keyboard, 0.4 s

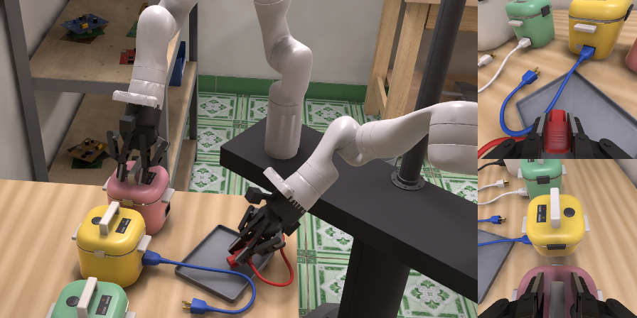R -184 830 1065, -14 82 -55, -97 0 24, 36. L 49 925 945, -67 63 -38, -41 11 91, 26. Camera 979, 3 59 80, 100 -4 0

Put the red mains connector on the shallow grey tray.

L> f18 q1 z13
